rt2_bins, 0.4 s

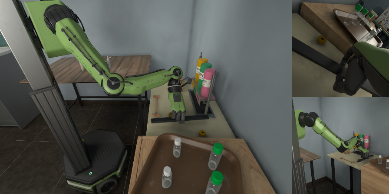R 398 -556 807, -6 -2 -100, -48 -88 4, 10, tips 17 29 107, 19 64 108, 6 44 63, -10 42 56. Base. Camera 14 -936 1292, 41 73 -55, 85 -52 -6

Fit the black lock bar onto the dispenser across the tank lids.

0 128 165 142 134 135 181 255 128 128 128 128 128 128 128 128 128 128 128 128 128 128 128
